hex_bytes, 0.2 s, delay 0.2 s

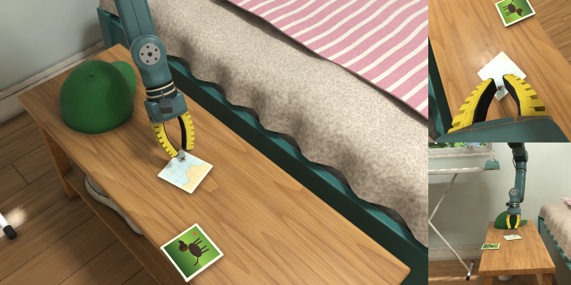R -76 817 672, 27 85 -46, -86 0 -51, 17. Camera 871, 0 76 65, 100 0 0

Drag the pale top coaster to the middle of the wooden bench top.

8297FE6F68158067F8281
